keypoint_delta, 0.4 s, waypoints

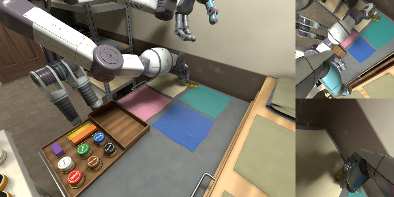R 259 579 881, 30 94 -15, 43 0 90, 29, tips 21 32 153, 30 81 154, 6 82 154. L 168 124 497, 30 59 -75, 59 -73 -35, 59, tips 22 -18 153, 30 -97 154, 5 -98 155. Base. Camera 606, -1 64 77, 100 2 0

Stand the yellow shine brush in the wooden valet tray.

R476449479505501514493500488t501515496i500491498m500494498 Lt500500500i500500500m500500499 B500500500
